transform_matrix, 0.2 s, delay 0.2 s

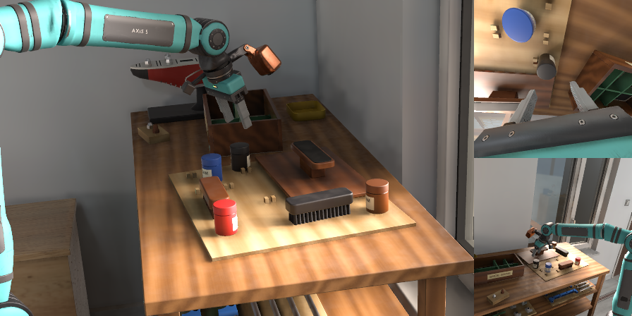R 722 -4 931, 32 -1 -95, 4 100 0, 66. Base. Camera -364 -1482 1472, 56 76 -33, 79 -61 -7
matrix: -0.948 0.043 0.315 0.722 0.042 0.999 -0.010 -0.004 -0.316 0.004 -0.949 0.931; gripper: 0.066
base: 0.000 0.000 0.000

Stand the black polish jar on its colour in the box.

matrix: -0.950 0.019 0.313 0.716 0.018 1.000 -0.005 -0.014 -0.313 0.001 -0.950 0.925
